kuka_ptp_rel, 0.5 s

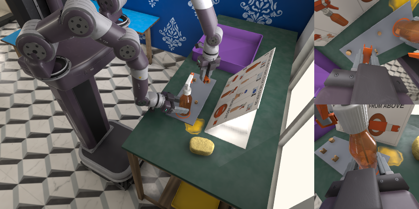R joints -37 65 52 63 0 -65 0, 464 117 59, 72 54 -43, 60 -80 0, 56. L joints 11 49 23 78 0 29 -55, 500 273 139, 0 0 -100, -69 -72 0, 22. Torso joints 820. Base. Camera 656 -504 814, -31 57 -76, 88 48 0

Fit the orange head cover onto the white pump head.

R: GRIP(40.5)
L: PTP_REL {A1 -0.82, A2 -11.25, A3 -2.28, A4 5.59, A5 0.03, A6 7.89, A7 55.92}
L: GRIP(0.1)
